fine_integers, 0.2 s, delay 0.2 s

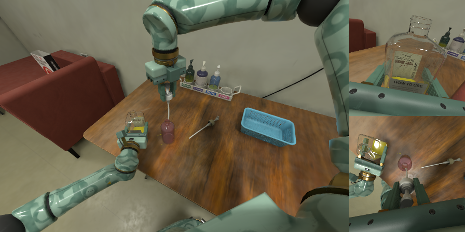R 501 -124 278, -1 0 -100, 27 -96 0, 30. L 575 8 81, 94 -32 -13, -33 -94 -2, 72. Base. Head -20 48. Camera 169 -26 555, 63 -23 -74, -34 -94 0
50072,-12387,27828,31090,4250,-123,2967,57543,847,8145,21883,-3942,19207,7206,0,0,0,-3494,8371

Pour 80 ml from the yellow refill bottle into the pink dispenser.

46262,-20384,27877,31256,3312,-115,2364,56613,-436,9856,21766,-6722,19908,6639,-6,-7,0,-3468,8367
